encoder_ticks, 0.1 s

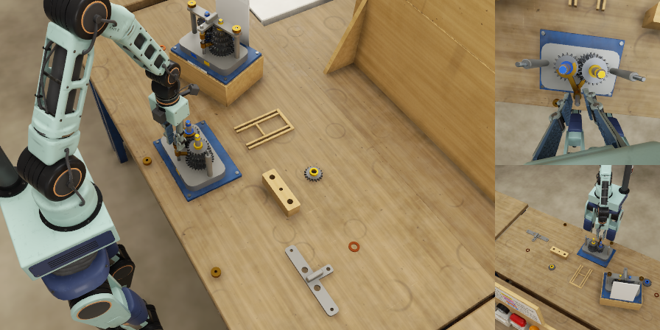R joints -22 25 3 129 -3 26 5, 361 149 137, -1 0 -100, 38 -93 0, 27. Torso joints 451. Base. Camera 86 -751 1301, 29 50 -81, 87 -50 0
1800,2333,2080,3521,2017,2344,2101,27,451,0,0,2048

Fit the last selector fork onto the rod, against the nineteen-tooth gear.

1800,2332,2080,3521,2017,2344,2101,30,451,0,0,2048
